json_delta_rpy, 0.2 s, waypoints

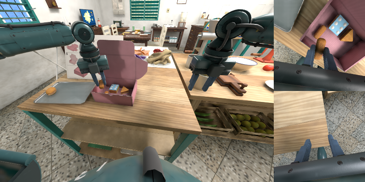R 438 -201 962, 1 0 -100, 0 -100 0, 45. L 456 229 936, 4 -2 -100, 42 -91 4, 22. Base. Camera 114 11 1190, 76 9 -64, 12 -99 0

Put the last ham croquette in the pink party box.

{"right": {"position": {"x": 0.9, "y": -0.2, "z": -0.8}}, "left": {"position": {"x": 18.7, "y": -109.4, "z": -6.0}, "rotation": {"roll": 1.1, "pitch": 2.0, "yaw": -22.5}}, "base": {"forward": 0.0, "left": -0.2, "turn_left": 0.0}}
